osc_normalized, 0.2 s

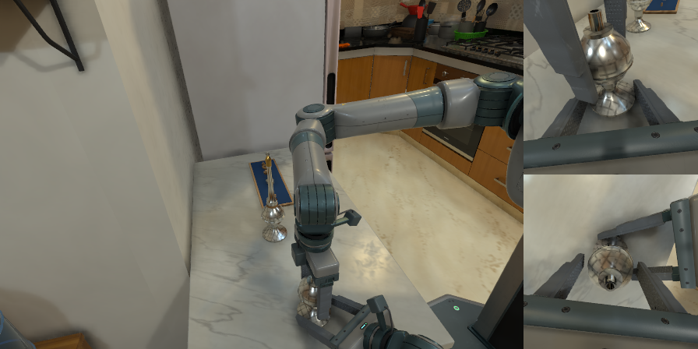R 621 -131 74, 0 0 -100, 13 99 0, 91. L 620 -128 17, 29 -84 -46, -95 -32 0, 78. Base. Camera 823 232 667, -24 -81 -54, -94 34 -9

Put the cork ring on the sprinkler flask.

[0.001, 0.002, 0.024, -0.009, -0.005, 0.406, -0.42, 0.000, 0.000, 0.000, 0.000, 0.000, 0.000, -0.07, 0.000, 0.000, 0.000]
